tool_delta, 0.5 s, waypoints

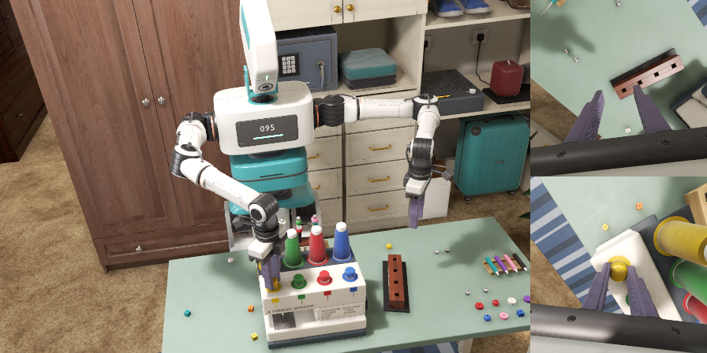R -71 1044 1084, 0 100 0, 52 0 85, 27. L 391 1038 1314, 0 100 0, -49 0 -87, 50. Base. Camera 1270, -5 54 84, 100 9 0

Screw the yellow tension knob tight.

R501500500500500627490 L500500500500500500500
